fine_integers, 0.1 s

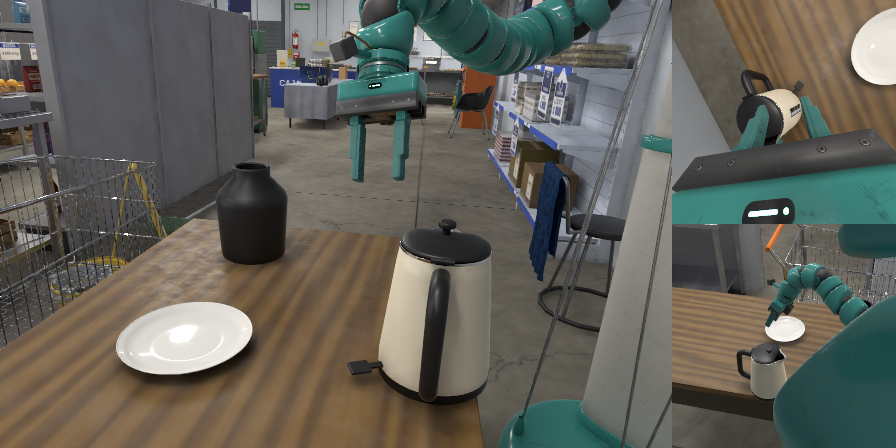R 776 -83 290, 28 34 -90, 50 -85 -17, 46. Camera 1170 387 431, -54 -77 -33, -82 57 3
77583,-8339,28960,-27339,-6844,-5229,4579

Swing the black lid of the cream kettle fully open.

76790,-8101,28577,-27470,-7033,-5174,4579
